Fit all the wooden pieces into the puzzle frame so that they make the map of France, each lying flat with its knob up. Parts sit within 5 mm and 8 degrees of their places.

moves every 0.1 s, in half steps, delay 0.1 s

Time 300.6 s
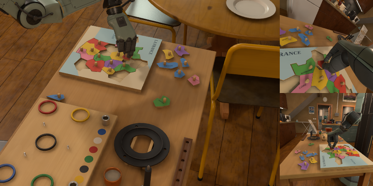C543 R496741565502600497545497411000t520545648i521570650m508554577r486551568e411678537

hold
R500500500
hold
hold
R500504500499504497500
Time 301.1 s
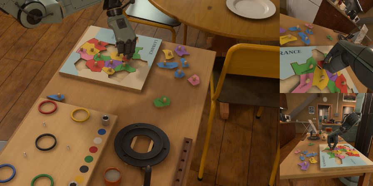C543 R496742565501600498545497411000t520545648i521570650m508554577r486551568e411678537

R502508501498508496500
R502508501
R502508501
R500510500
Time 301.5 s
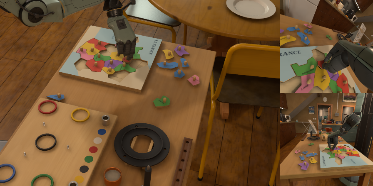C543 R496744565503600497542496409000t520545648i521570650m508554577r486551568e412677538

R498510499
R498508499
R500508500
hold
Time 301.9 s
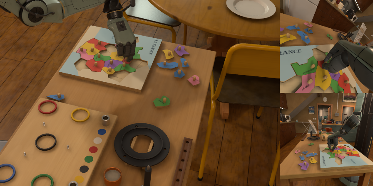C543 R496746565503600497542496409000t519545648i521570650m508554577r486551568e412677539

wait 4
Rt501504499i500496499
R497500501t499500500i500499500
Rt500499500i500501500
hold
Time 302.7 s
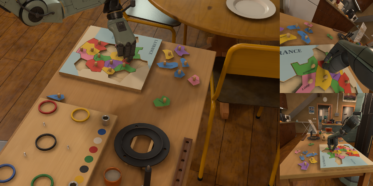C543 R496746565503600497542496409000t519544648i521571650m508554577r486551568e412677539

Rt500499500i500501500
Rt500499500i500501500
Rt500496500i499504500
Rt500495500
Ri500502500
Ri500499500
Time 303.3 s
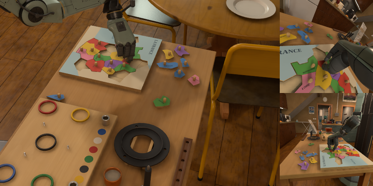C543 R496746565503600497542496409006t519540648i521576650m508554577r486551568e412677539

hold
hold
R500490500
R500478500t501499500
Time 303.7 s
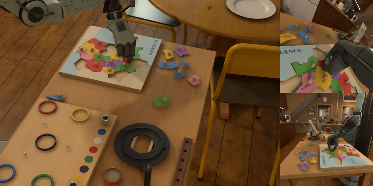C543 R496745565503600497542496409006t519539648i521575650m508553576r486551568e412677538

R504468493502492501500t500498500m500501504r500498504
R511462483502482501500i500501500m500499505r500499506
R525468461502470501500m500497506r500499506
R541480436503458502500m500499507r500499506
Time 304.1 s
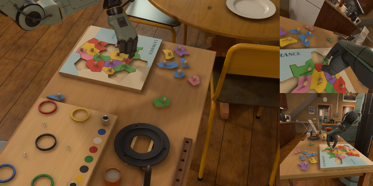C543 R499738561502600498554497416008t519537648i521575650m508552582r486550574e409681533

R550490418503450502500r500499505
R553496413503446502500m499502504r500499504
R554500416502446501500m500500503
R552500419500446500500m500500503
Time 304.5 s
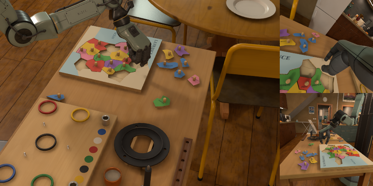C543 R511736543500600501583501444008t519537648i521576650m508552588r486548579e406687519

R551500421499448497500
R549500424499452497500
R547500428501454498500
R545500429501456498500
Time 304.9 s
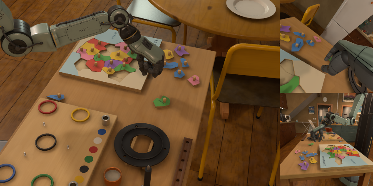C543 R521736526500600500598500479008t519537648i521576650m508552590r486548579e408688508

R542502434501460498500
R539502439501462498500
R534506448500466500500
R528510456498472499500
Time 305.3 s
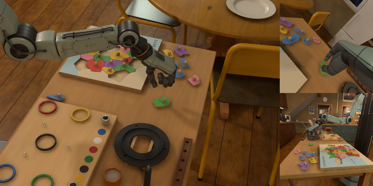C543 R530737512500600500600500509008t519537648i521576650m508552590r486548579e415685501

R519514470499478497500
R511518483501484498500
R504518493500490500500
R501514498
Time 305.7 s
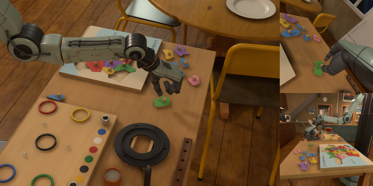C543 R533741508500600500598500522008t519537648i521576650m508552590r486548579e418682498

R500510500
hold
hold
hold
hold
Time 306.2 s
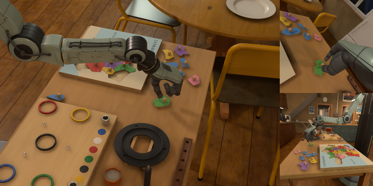C543 R533742508500600500598500522008t519537648i521576650m508552590r486548579e418682498

R500508500
R500518500
R500520500
R500518500i500499500
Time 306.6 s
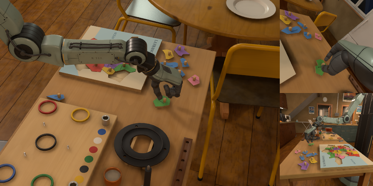C543 R533745508500600500598500522008t519537648i521576650m508552590r486548579e419682498

R500514500t500504500i500496500
R500510500i500496500
R500504500i500495500
Rt500503500i500495500
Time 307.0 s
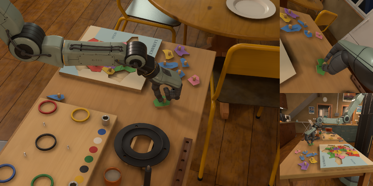C543 R533747508500600500598500522002t519540648i521571650m508552590r486548579e419682498

Rt500503500i500495500
Rt500499500i500499500
Rt501503499i501496498m500500499
R500488500t501507498i501492497m500500496r500501497
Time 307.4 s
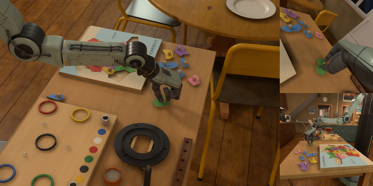C543 R533747508500600500598500522001t519540648i522569650m508552589r486548579e419682498

R499472502500502500500t501510497i501491497r500500496
R492456512501510498500m500500496
R480450528501518498500m500500496r500500497
R463462554499526497500i501491497m500500496r500500497
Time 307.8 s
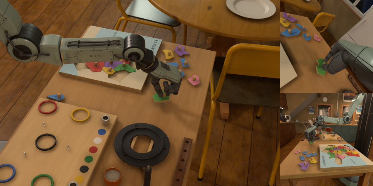C543 R531739511501600500599499515000t519542648i522568650m508553584r486548575e415685500

R445482581499534497500m500500496r500501497
R437494595500538500500m500500496r500501497
R434498598500538500500
R433502600500538500500m500500497r500501497
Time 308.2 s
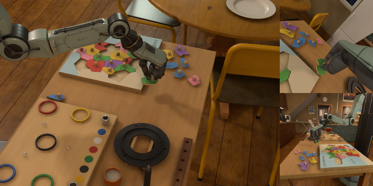C543 R518736530503600500599497487000t519542648i522568650m508553579r486550571e403690508

R431502603500540500500
R433500604499540502500m500501498r500501497
R431502603501540503500
R431502603501540503500
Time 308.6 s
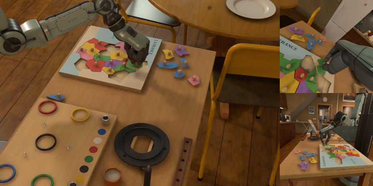C543 R503736553503600499590497457000t519542648i522568650m508554577r486551568e398690518

R433502604499540502500
R436502599499538502500
R441502593501536503500
R448504581501530503500
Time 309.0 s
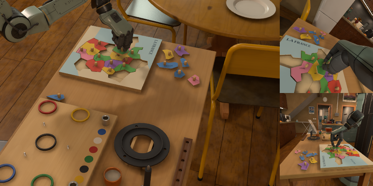C543 R488737574503600498574496432000t519542648i522568650m508554577r486551568e399686532

R456508565501524503500
R470518543501518503500
R485522524501512503500
R494520510
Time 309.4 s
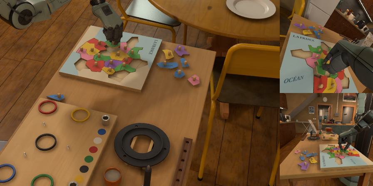C543 R481739584503600498564497423000t519542648i522568650m508554577r486551567e401682540

R500514504
R500508500500500500500
hold
hold
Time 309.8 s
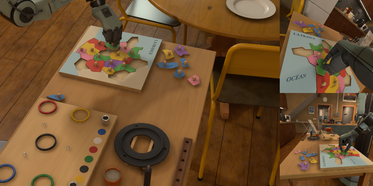C543 R481742585502600498562497422000t519542648i522568650m508554577r486551567e401681542

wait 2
R501502498500504500500
R501506498500506500500
R500508500
R500508500
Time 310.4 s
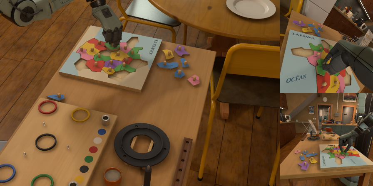C543 R481743585502600498560497420000t519542648i522568650m508554577r486551567e402680543

R500508500
R498510499
R500510500
R500506500
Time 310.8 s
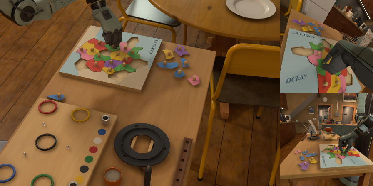C543 R481745585502600498560497420000t519542648i522568650m508554577r486551567e402680543

R500502500
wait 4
Rt501504499i501496499
R500500500500498500500t500499500i500499500
Ri500501500
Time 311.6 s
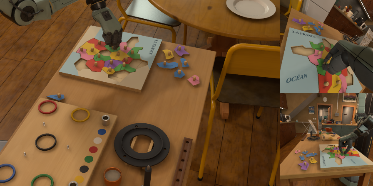C543 R481746585502600498561497421001t519541648i522569650m508554577r486551567e402680543

hold
Rt500499500i500501500
Ri500501500
Rt500496500i499504500
Rt500497500
Ri499504500m500498503r500499504
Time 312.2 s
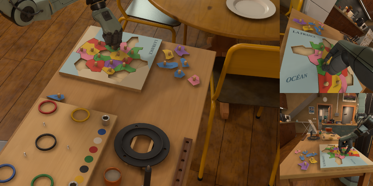C543 R481746585502600498561497421007t519537648i521573650m508554576r486551567e402680543

R500498500i500503500m500500505r500498507
R500484500m500500504r500497508
R500468500i500501500m500500509r500499507
R501448498r500500505
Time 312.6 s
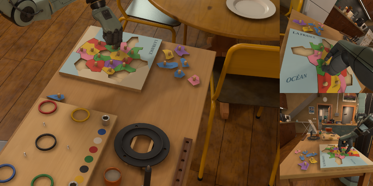C543 R481742585502600498561497421008t519537648i521576650m508553583r486548577e402680542

R501434498501500503500m499500506
R501428498502500504500
R500428500503500502500
R500438500m500500501
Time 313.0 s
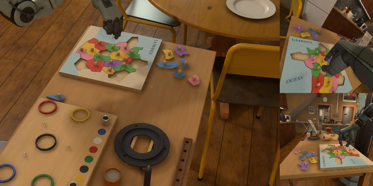C543 R481727585501600500561499421008t519537648i521576650m508553589r486548579e402680542

R501450498
R501464498
R500478500
R500490500
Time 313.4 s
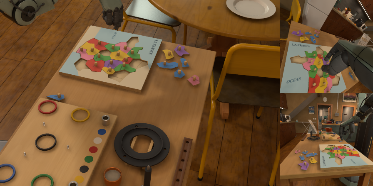C543 R481718584501600500561500421008t519537648i521576650m508552590r486548579e403679543

hold
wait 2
R500504500
R500516500e502516501
R500534500e502534501
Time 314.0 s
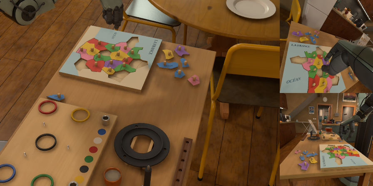C543 R481719584501600500561499421008t519537648i521576650m508552590r486548579e403680543

R500546500e500542500
R500548500e500540500
R500544500e500540500
R500536500e502540501
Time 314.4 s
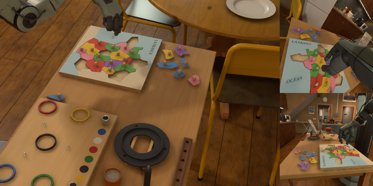C543 R481729584501600500561499421008t519537648i521576650m508552590r486548579e403690543

R500522500e502534501
R500506500
hold
hold
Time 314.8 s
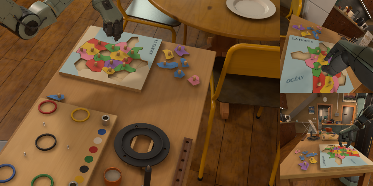C543 R481733585501600500561499421008t519537648i521576650m508552590r486548579e403694543

hold
hold
B497500497
B488500489
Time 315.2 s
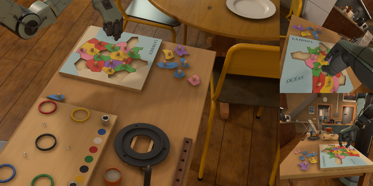C543 R481733584501600500561500421008t519537648i521576650m508552590r486548579e403694543

B474501477
R495496497 B462501466
B454502460
B451502457
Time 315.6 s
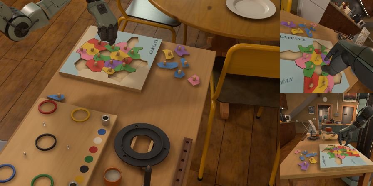C543 R473733572501600500553500415008t519537648i521576650m508552590r486548579e392694539

B454502460
B462501467
B474501477
B488500489
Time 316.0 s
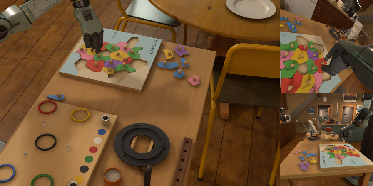C543 R463732561501600500544499410008t519537648i521576650m508552590r486548579e378694536

R504502500
hold
R502502501
hold
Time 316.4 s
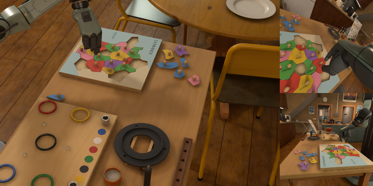C543 R463733560500600500544500410008t519537648i521576650m508552590r486548579e378694536

hold
hold
hold
R495502490500496500500
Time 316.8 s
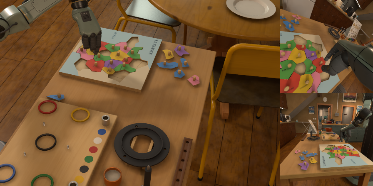C543 R463733560501600500544499410008t519537648i521576650m508552590r486548579e378694536

R485500476500490500500
R477502459500484500500
R470504443500476500500
R461506427500470500500
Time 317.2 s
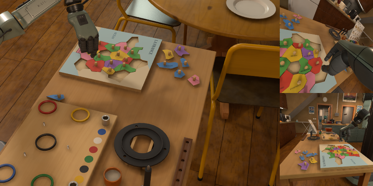C543 R458733552501600500555500416008t519537648i521576650m508552590r486548579e370701528

R454508416500466500500
R449508410500462500500
R446508403500460500500
R447508404499462502500
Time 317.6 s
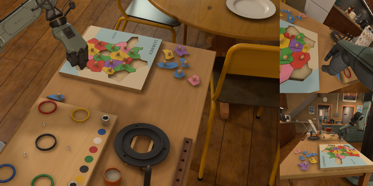C543 R447735532500600501576500436008t519537648i521576650m508552590r486548579e351710511

R450508408499462502500
R457510420498466499500
R462514433498472499500
R472520451500478500500
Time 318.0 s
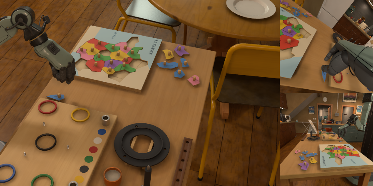C543 R437737514500600500591500458008t519537648i521576650m508552590r486548579e332713500

R483524470500484500500
R493524486
R498520496498498499500
R500510500
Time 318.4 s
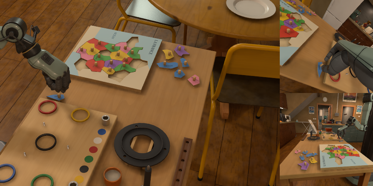C543 R435742510500600500594500465008t519537648i521576650m508552590r486548579e325713499

R500504500500500500500
R500500500
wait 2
R500502500
R500508500
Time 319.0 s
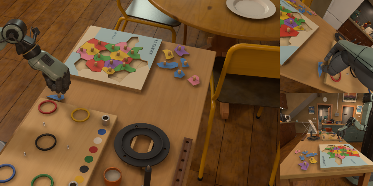C543 R435742510500600500594500465008t519537648i521576650m508552590r486548579e325713499

R500516500
R500522500
R500522500i500498500
R500514500t500503501i500495500
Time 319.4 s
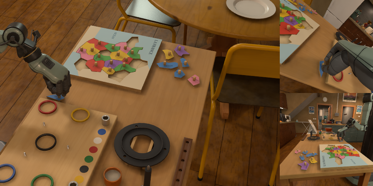C543 R435746510500600500594500465008t519537648i521575650m508552590r486548579e324712499

R500508500
R500504500t501504500i501495500
Rt501505500i501495500
Rt500505500i500495500
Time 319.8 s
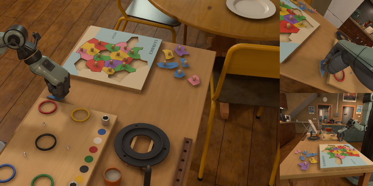C543 R435748510500600500594500465001t519541649i522570651m508552590r486548579e323712499

Rt500501499i500498499
R500498500t501505498i501495498m500500498r500500499
R500488500t501509497i502491497m500500496r500500496
R502474501500498500500t501510497i502490497
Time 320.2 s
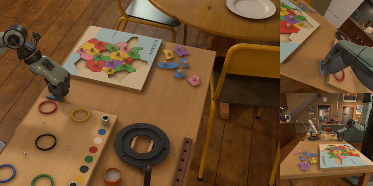C543 R435746510500600500594500465000t519542648i522568650m508553588r486548578e324712499

R512458508500492500500t501510497m500500496r500500496
R527450517498486499500m500500496r500500497
R553464536498478499500i501490497m500500496r500501497
R580480554499472497500t501506499i500493498m500500496r500501497
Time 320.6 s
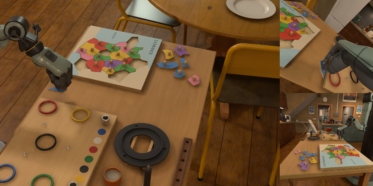C543 R441737514501600499597498475000t519542648i522568650m508553582r486549573e332713500

R596492562499470497500t501505499i500494498m500500496r500501497
R601498565501468498500t502507498m500500496r500501497
R600500567501468498500t502509498i501492498m500501497
R600498567501468498500t502509497i502491497m500501498r500501498
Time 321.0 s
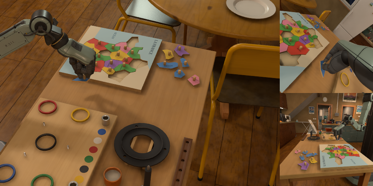C543 R463737528502600499600498499000t519542649i522568650m508553578r486550569e353710505

R600498567501468498500t502510497i502490496r500501498
R601500565501468498500m500500499r500501499
R598500563503468499500
R596500562504470498500
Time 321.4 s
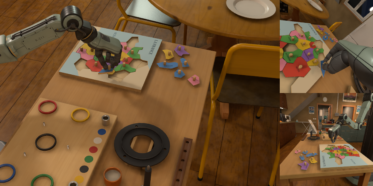C543 R485736543501600500597499524000t519542648i522568650m508554576r486551568e376702511

R587500556502472497500
R580500554501474498500
R571500548501476498500
R564502541502480497500
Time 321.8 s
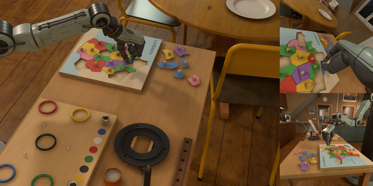C543 R503736555501600500590499543000t519542648i522568650m508554576r486551568e395689516

R554506535502484497500
R539510528501486498500
R526514519501490498500
R515518510501494498500
